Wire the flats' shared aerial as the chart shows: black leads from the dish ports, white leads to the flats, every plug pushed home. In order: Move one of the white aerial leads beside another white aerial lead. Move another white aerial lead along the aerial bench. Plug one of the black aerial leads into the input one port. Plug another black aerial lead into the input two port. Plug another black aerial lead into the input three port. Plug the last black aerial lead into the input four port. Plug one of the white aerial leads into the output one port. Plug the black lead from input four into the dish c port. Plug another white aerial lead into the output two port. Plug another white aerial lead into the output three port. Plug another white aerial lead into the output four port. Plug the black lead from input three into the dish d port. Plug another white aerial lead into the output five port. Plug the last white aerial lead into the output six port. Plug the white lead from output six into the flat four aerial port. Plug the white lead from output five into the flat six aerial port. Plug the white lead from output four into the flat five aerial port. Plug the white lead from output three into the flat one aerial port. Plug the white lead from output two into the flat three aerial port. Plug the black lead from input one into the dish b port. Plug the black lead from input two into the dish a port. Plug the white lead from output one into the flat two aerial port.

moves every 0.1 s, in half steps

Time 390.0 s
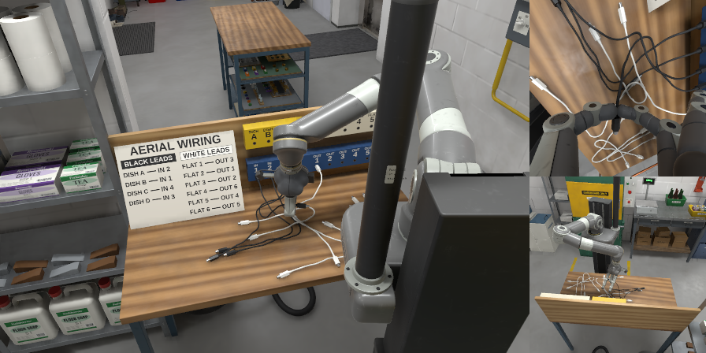C536 R514699487503597524511476596000t500487658i530620661m500509660r470620661e602601494

R503472536522432500500
R503474534523432504500e548460476
R505474534524434506500e562470473
R503476538522434510500e581482468
R502474540521432512500e598494460
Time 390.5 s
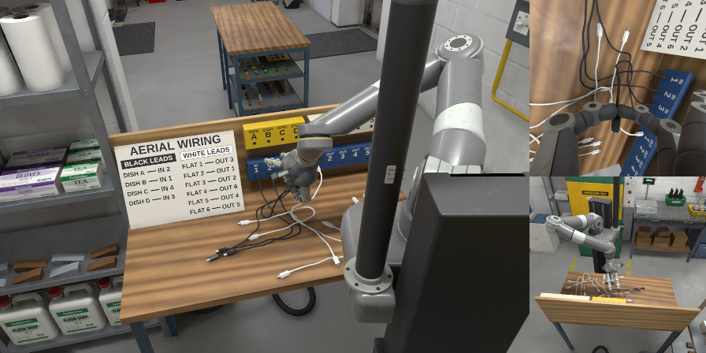C536 R514692498477589538453455576000t500487658i530620661m500509660r470620661e616590487

R504474542519432515500
R503472546518434519500
R501474545514444520500
R502478540510454518500
R501482536505458517500
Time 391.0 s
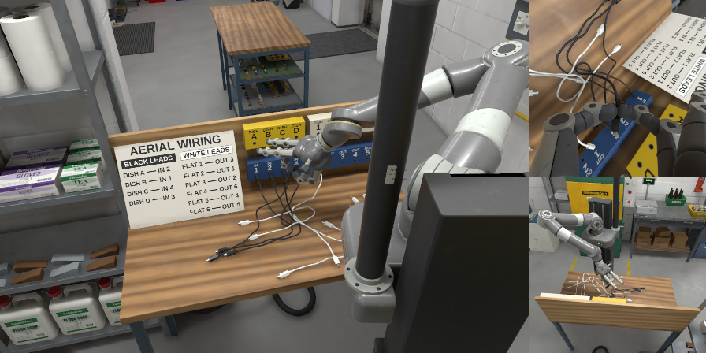C536 R514685509445579529429438534000t500487658i530620661m500509660r470620661e639590474

R500484533503466516500
R499486527502474512500
R498488523502480510500
R498488523502480510500
R500488522502480510500
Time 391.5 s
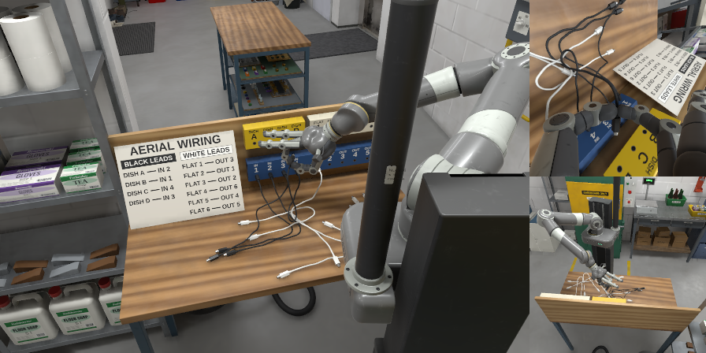C536 R513681516432572516430430515000t500487658i530620661m500509660r470620661e644591471

R500490520502480510500
R498490523500476510500
R497488527500472510500
R498486531500470512500
R496488533500470512500
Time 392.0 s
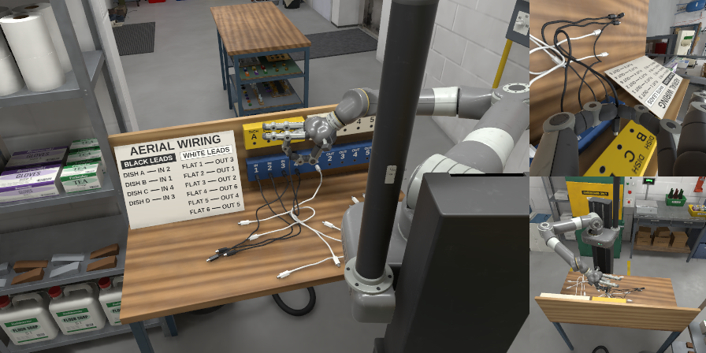C536 R513678522423564499436423497000t500487658i530620661m500509660r470620661e649615472

R494492540500474510500
R491498547500480508500
R492504542499490506500
R493506534e477522517
R495506517500500500500
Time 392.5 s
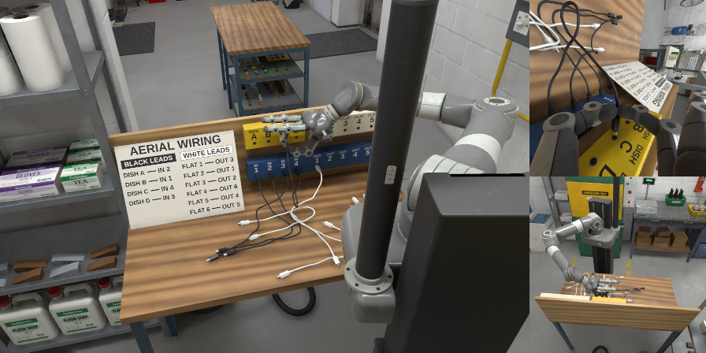C536 R511678533421560488441420490000t500487658i530620661m500509660r470620661e642627478

R499502504
hold
hold
hold
hold
R501502506500494500500
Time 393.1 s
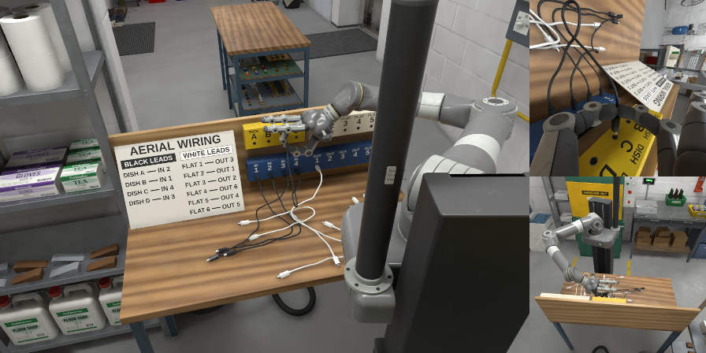C536 R511678533421560489441420490000t500487658i530620661m500509660r470620661e642627479

R500502512500488500500
R498502513
R498502511
R498500509
R496500511
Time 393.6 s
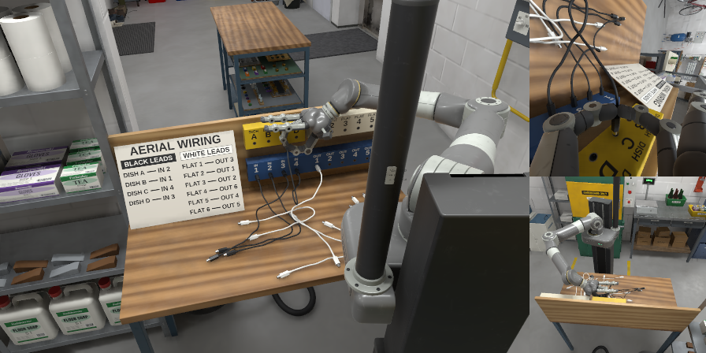C536 R511678536421560484442420487000t500487658i530620661m500509660r470620661e638628481

R498500511502508500500
R500498512506516501500
R505496513507516503500
R503498514504512501500
R500500518
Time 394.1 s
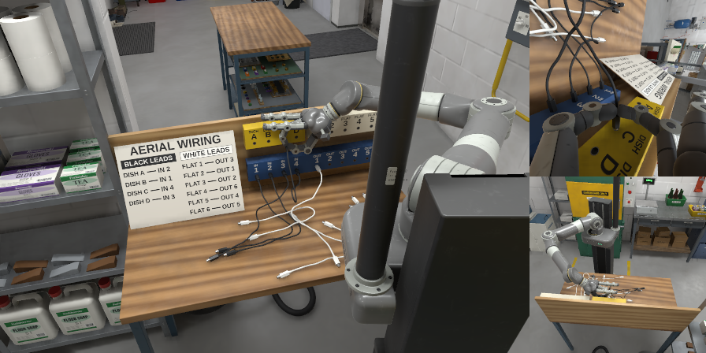C536 R510678538420560494441420490000t500487658i530620661m500509661r470620661e641627479

R500500518502502500500t500505497i500499501m500493496r500499500
R500500518m500492495r500499501
R500498520t500506497i500498501m500491495r500499501
R500498520i500498502m500490494r500495503
Rt500507496m500489494r500498502
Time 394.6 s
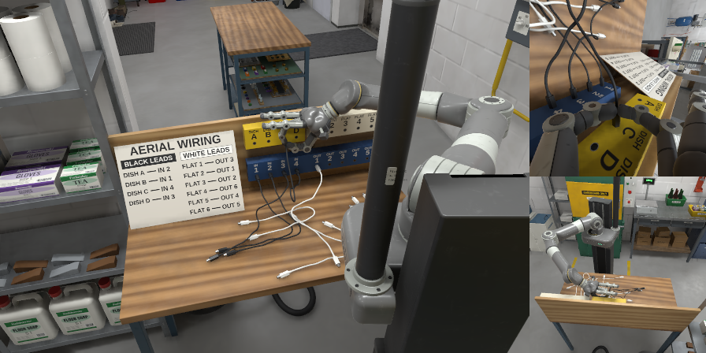C536 R510678540420560494441420490000t500486659i530618663m500509661r470618663e640627480

Ri500495503r500498501
Rt500508496i500497503m500488493r500496503
R502500508t500508495i500496503m500487492r500498501
R502500502t500509495i500495503m500486492r500502498
R502500500i500496503m500486491r500505496
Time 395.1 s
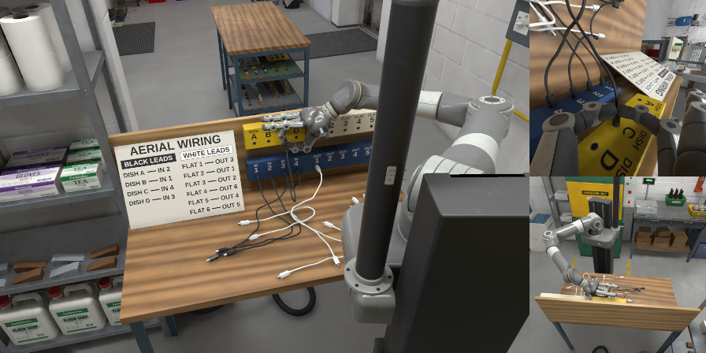C536 R510678540420560495441420490000t500486659i530613667m500509661r470610669e640627480

R502500498t500510494i500496502m500485491r500505497
Ri500495503m500484490r500503498
R502500498t500508496i500494504m500488493r500500499
Rt500509495i500492505m500486492r500497502
Rt500510494i500492504m500484490r500496503
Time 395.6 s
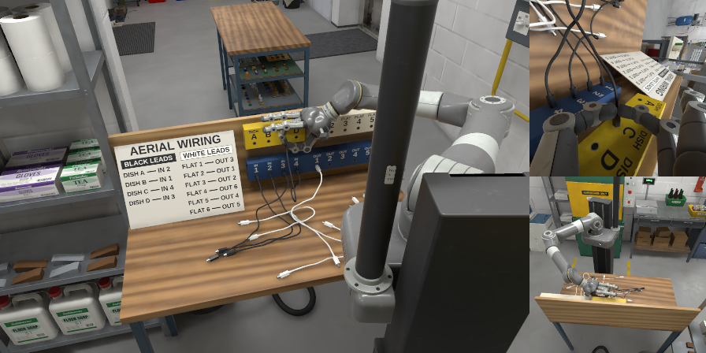C536 R510678540420560495441420490000t500487659i530606671m500509661r470611668e641627480

Ri500496502m500483489r500494504
Rt500506495i500505497m500489492r500499500
Rt500498498i500516490m500501497r500507495
Rt500492500i500520486m500509499r500512492
Rt500491500i500516489m500510499r500513490
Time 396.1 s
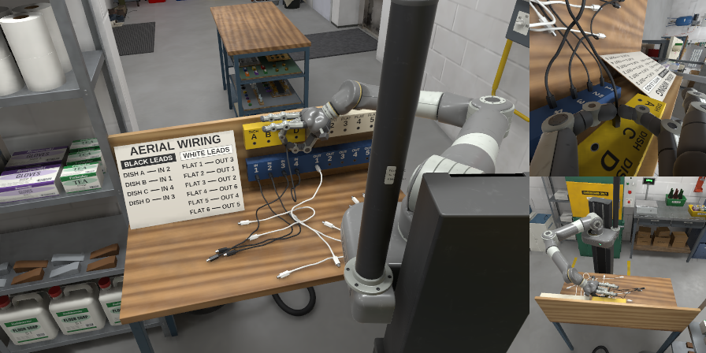C536 R510678540420560495441420490002t500485658i530613666m500511659r470614666e641627480

Rt500493500i500512491m500509501
Rt500497500
Rm500501500r500505496
R502498498
R515490493r500505496e514504489
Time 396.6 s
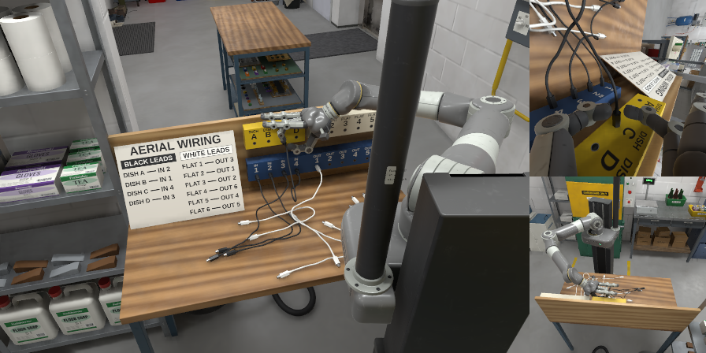C536 R510678539420560495441420490017t500479658i530624658m500519660r470620661e641627479

R530482486r500505496e527498480
R537482480
R540488478
R552506473501496494500
R565528467501492485500
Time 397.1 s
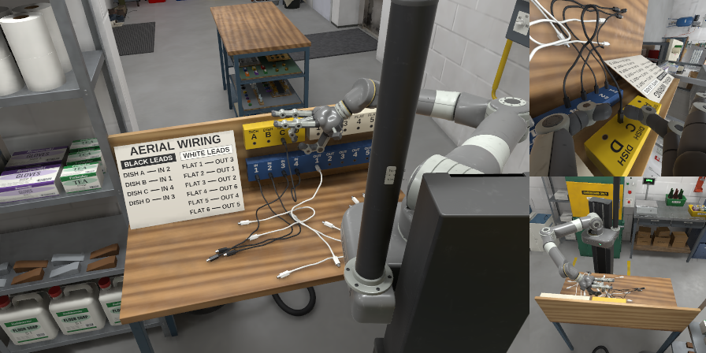C536 R521676534421561495439421489017t500479658i530623658m500519660r470624657e650624472

R574538463503490475500
R581542457505490462500e518426478
R585540455506490456500e510414480
R585540455506490456500
R585542457508488456500
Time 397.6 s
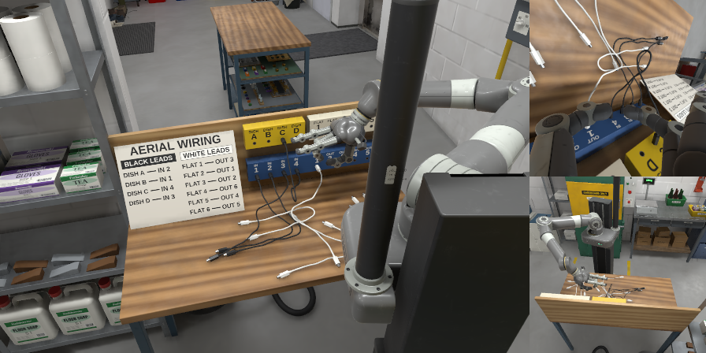C536 R544687522445583493419445480017t500479658i530623658m500519660r470625657e655606465

R583544457507488454500
R579550458507490454500e473420497
R574558461509492455500e466434505
R565568467510494457500e458448516
R551570471508494460500e449464531
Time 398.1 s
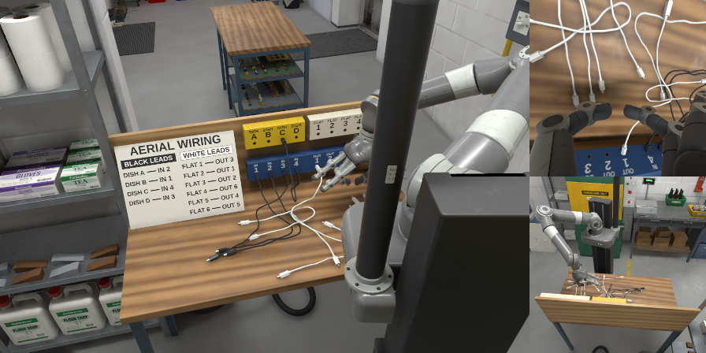C536 R566703510483599497406483470017t500479658i530623658m500519660r470625657e649587464

R533558481506496470500
R518540490504498481500
R509520496
R502506500501500496500
hold
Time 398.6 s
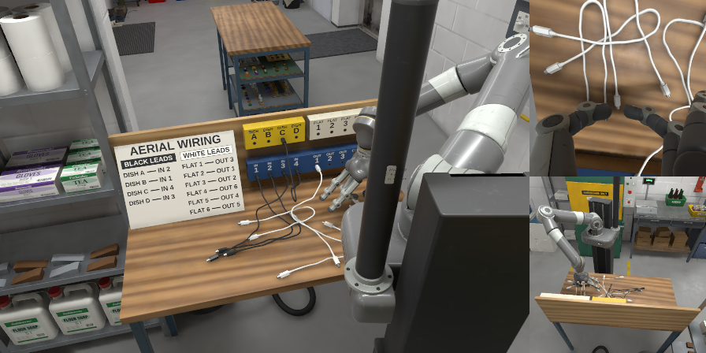C536 R572713508499600500405499467017t500479658i530623658m500519660r470625657e642585470

hold
R500522500
R502544500
R500556500
R500560498e500544520
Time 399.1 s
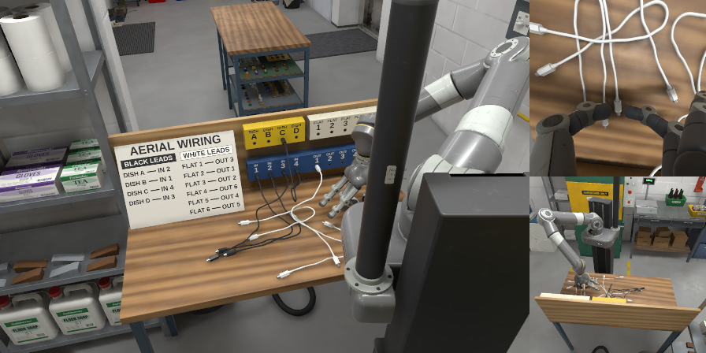C536 R572721508500600500405500467017t500479658i530623658m500519660r470625657e640589473

R500550498e501542516
R500538500
R500532500
R500528500
R500516500
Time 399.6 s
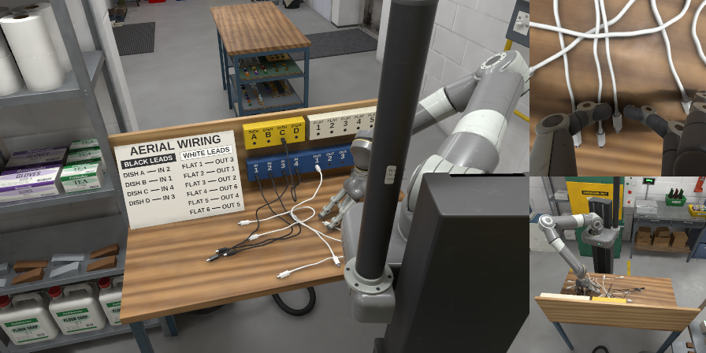C536 R572732508500600500405500467017t500479658i530623658m500519660r470625657e640598477

hold
hold
hold
Rt500504500m500496500
Rt500505500m500495500
Rm500495500
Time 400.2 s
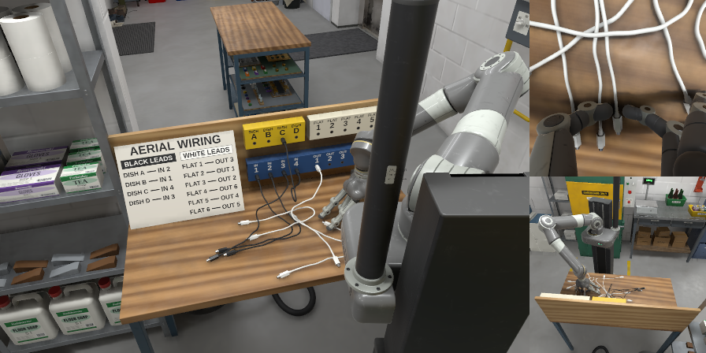C536 R572732508500600500405500467012t500481658i530623658m500517660r470625657e639598477

Rt500504500m500495500
Rt500504500m500495500
Rt500504500m500495500
Rt500504500m500495500
Rt500504500m500495500
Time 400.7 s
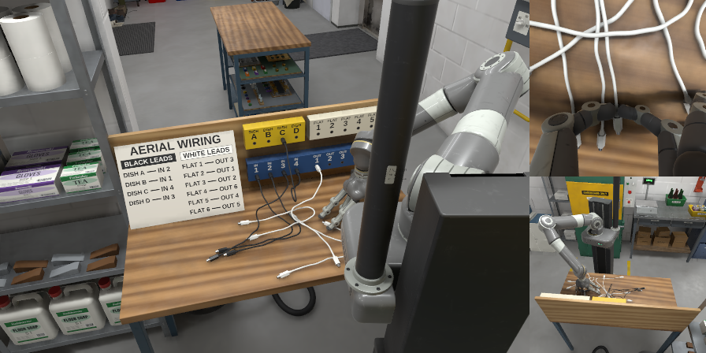C536 R572732508500600500405500467001t500485658i530623658m500510660r470625657e639598477

R500500498t500505500m500495500
R500492498t500502499m500500499
R500484500t500504497i500500499m500494496r500498502
R500470500t500504497i500499501m500493496r500496503
R500460500i500498502
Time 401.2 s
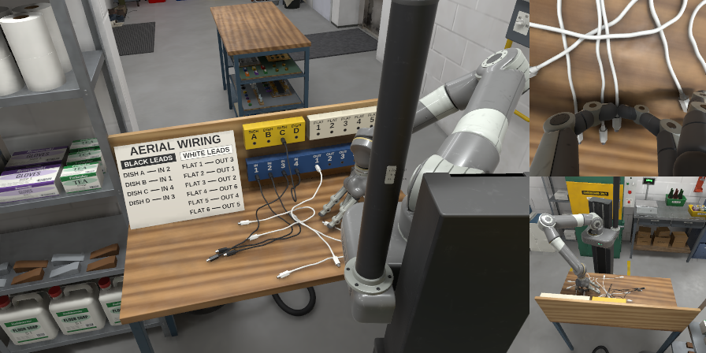C536 R571729508500600500405500467000t500487658i530621660m500509660r470623658e640595476

R502462500r500497503e507478486
R500470500r500496503
R500484500i500499500
hold
Rr500499501
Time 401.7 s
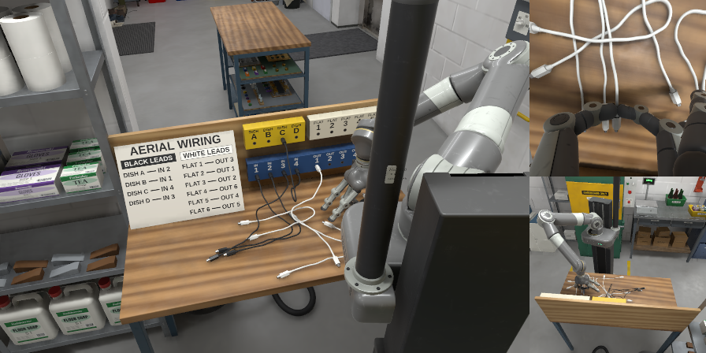C536 R572722507500600500405500467000t500487659i530619662m500509661r470617663e641591473

Ri500497502r500499501
R500496500
R500474500498502502500
R500448500497502505500
R502420500498502509500e528460456
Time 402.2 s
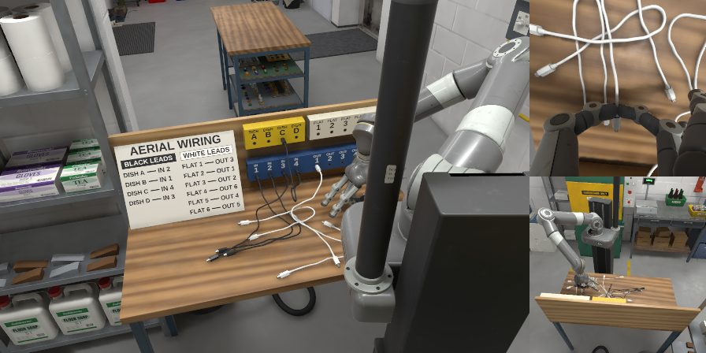C536 R572716507498600499405498468000t500487659i530616663m500509661r470616664e642587470

R502396498497502515500e539460439
R502380491492504522500e554464422
R501374485487504529500e562480414
R500374482487504535500e566498411
R500374480487504539500e564512414
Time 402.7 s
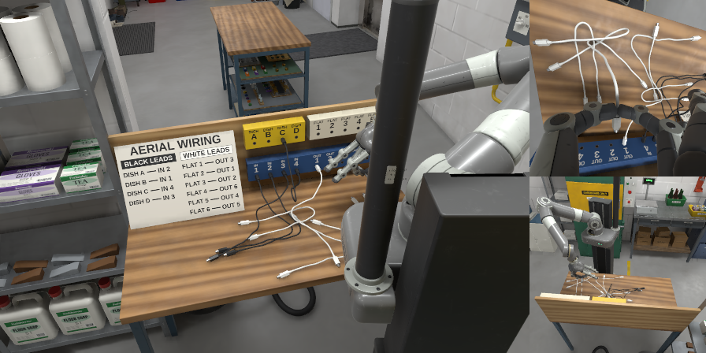C536 R571683504476597493407475472000t500487659i530616663m500508661r470616664e657579448

R500374478487504537500e556520422
R500374478489504535500e544520432
R498374478490504531500e533514440
R497374476491504526500e522506449
R497374474491504524500e516502456
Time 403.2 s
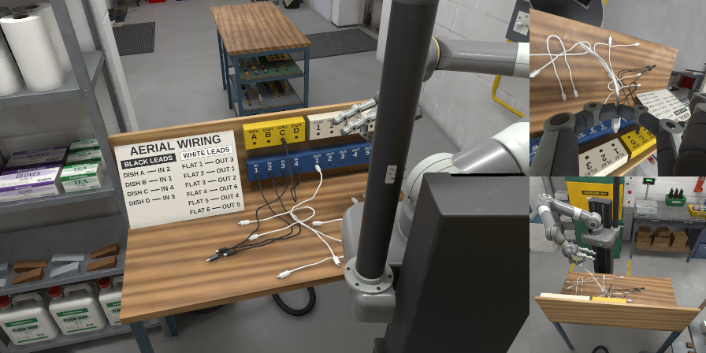C536 R570648498448585488418447479000t500487659i530616663m500508661r470616664e667581429

R497372474492504522500e513500461
R497372474492502522500
R497374474492502522500
R495374474494502522500
R495374474494504520500
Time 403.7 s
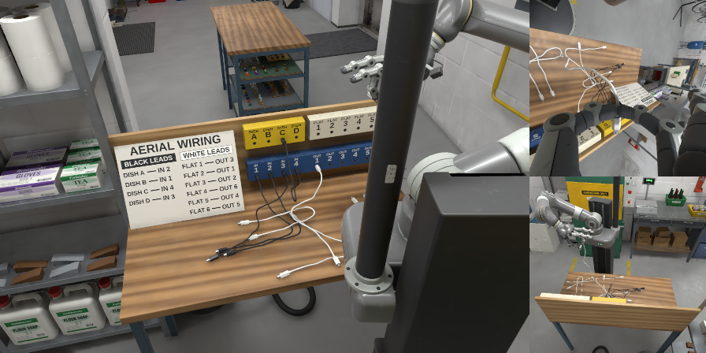C536 R569612490432572486430431484000t500487659i530616663m500508661r470616664e669580419

R489376474494504520500
R481386475494502520500
R487432484494500513500
R495478497497500507500
hold
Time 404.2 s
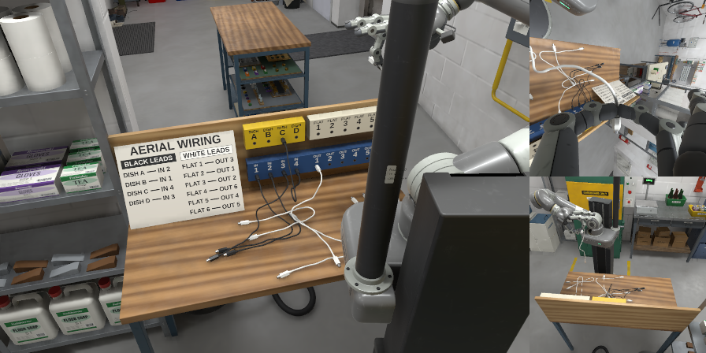C536 R566589485424563486438422488000t500487659i530616663m500508661r470616664e669578416

R500500500
hold
hold
hold
hold
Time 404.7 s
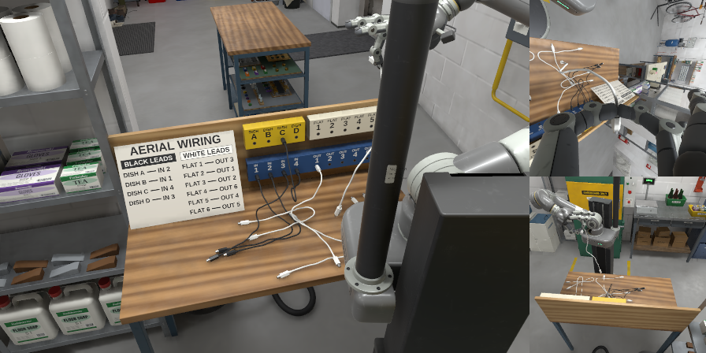C536 R566590485423562485439422488000t500487659i530616663m500508661r470616664e669578417

hold
hold
hold
hold
hold
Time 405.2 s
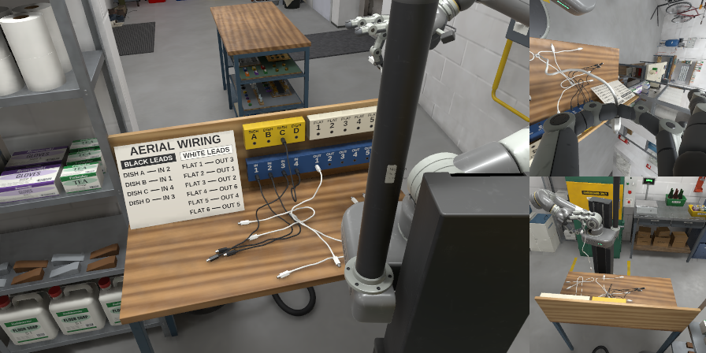C536 R566590485423562485439422488000t500487659i530616663m500508661r470616664e669578417

hold
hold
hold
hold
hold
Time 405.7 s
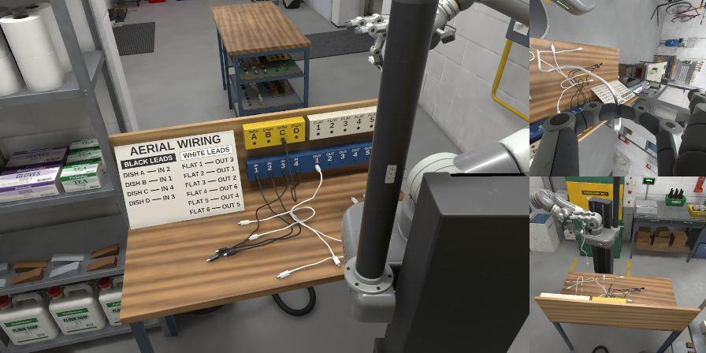C536 R566590485423562485439422488000t500487659i530616663m500508661r470616664e669578417

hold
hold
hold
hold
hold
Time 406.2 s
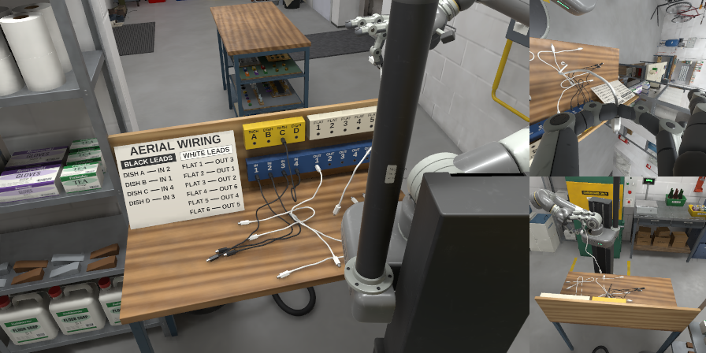C536 R566590485423562485439422488000t500487659i530616663m500508661r470616664e669578417

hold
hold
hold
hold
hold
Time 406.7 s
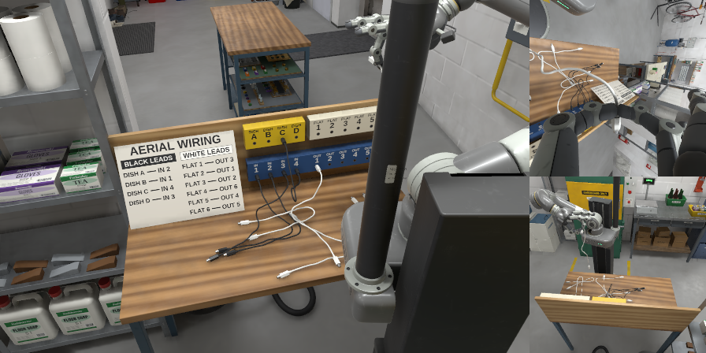C536 R566590485423562485439422488000t500487659i530616663m500508661r470616664e669578417

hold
R454494495499502504500
R409494492499504506500
R391516493
R397542494500502502500
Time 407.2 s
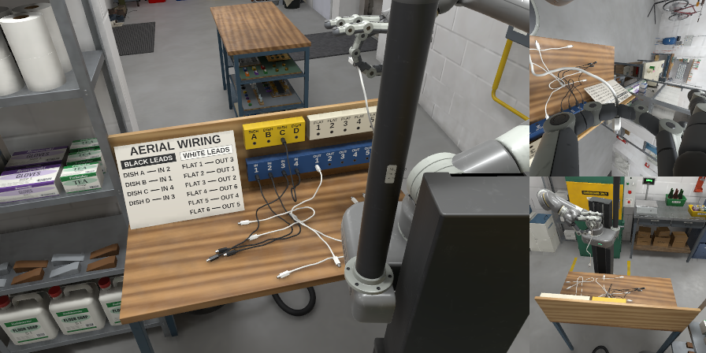C536 R550590484422561486440420489000t500487659i530616663m500508661r470616664e666575422

R421568493
R447590490500504502500
R475604487
R500610490
R516612511
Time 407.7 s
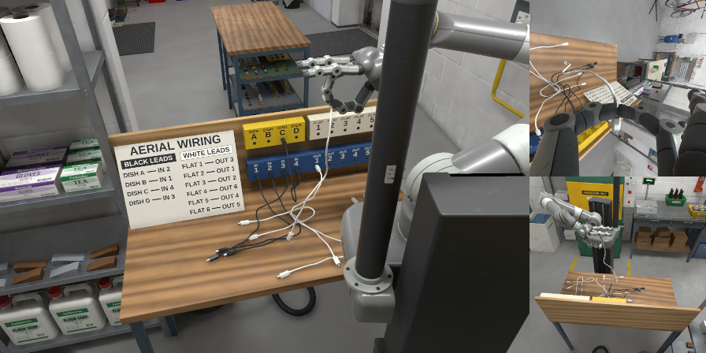C536 R538615482421560487441420491000t500487659i530616663m500508661r470616664e667580427

R521610533
R523606557
R527598574
R529596582
R528598580
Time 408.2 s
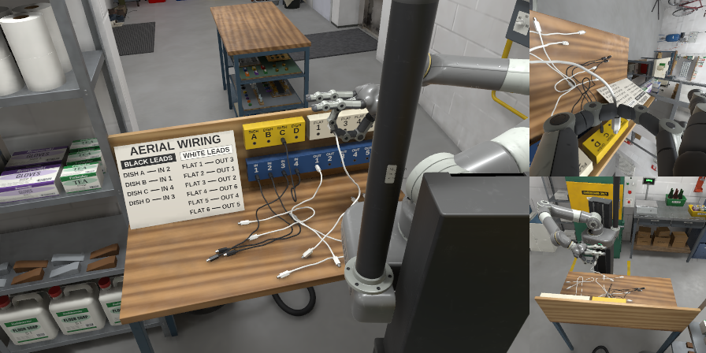C536 R545644498420559487442419491000t500487659i530616663m500508661r470616664e669593438

R525602575
R524604571
R524608569
R521608565
R520606559
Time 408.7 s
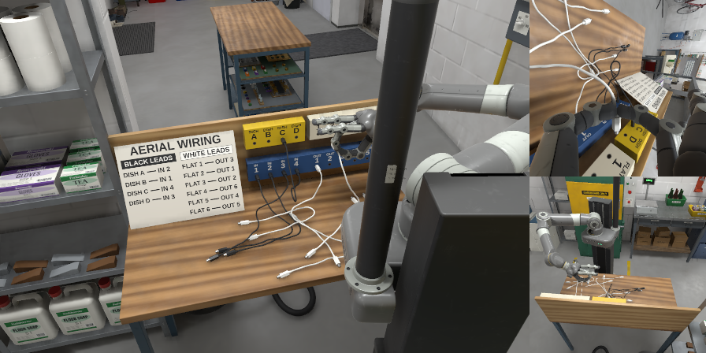C536 R551674518420559486442419491000t500487659i530616663m500508661r470616664e666610452

R519602553504504497500e487566529
R515596546506506499500e490564520
R514594540506508499500
R512592538506508499500
R510584539506508499500
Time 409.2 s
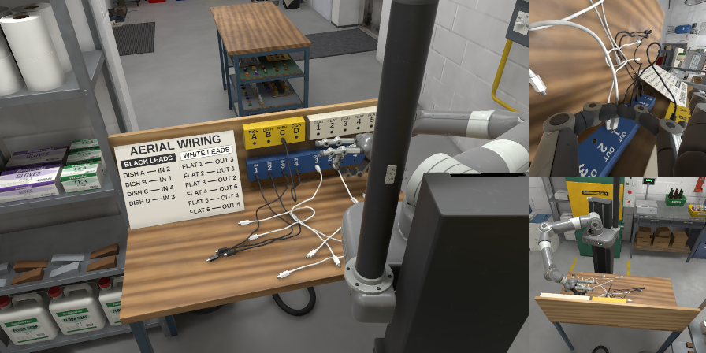C536 R555702530420559492441420490000t500487659i530616663m500508661r470616664e662627458

R506564540504506499500
R500542541
R496524540
R493514534
R496504521502502500500
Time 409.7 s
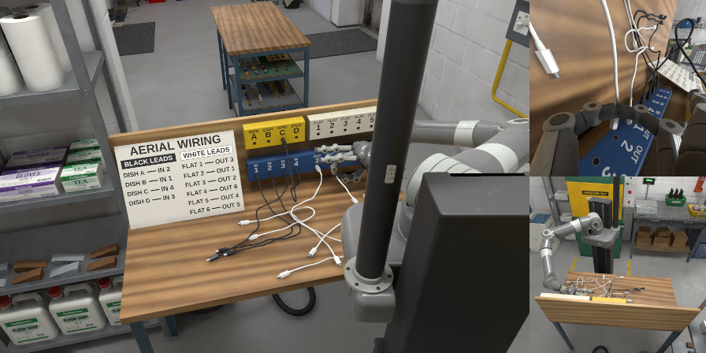C536 R555713541420560494441420490000t500487659i530616663m500508661r470616664e656635465

hold
hold
hold
hold
hold
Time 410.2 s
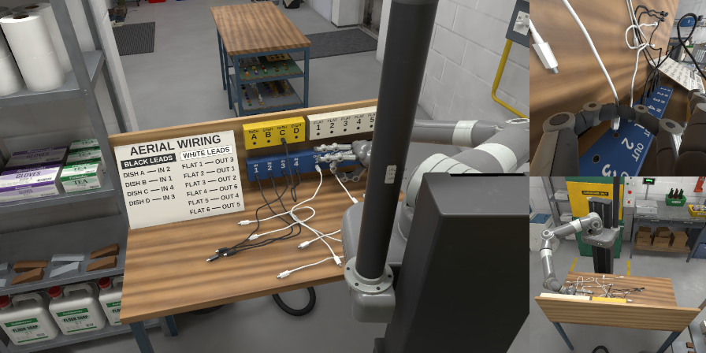C536 R555713542420560495441420490000t500487659i530616663m500508661r470616664e655635465

R499500506506496501500
R498500511511494502500
R496500511
R496500511
R496500511502500500500
